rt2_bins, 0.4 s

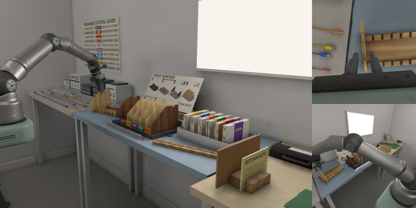R 684 371 944, 28 8 -96, 26 -96 0, 26. Base. Camera -130 -1314 1238, 60 78 -21, 79 -61 0

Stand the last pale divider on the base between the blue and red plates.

0 129 128 125 128 128 128 195 128 128 128
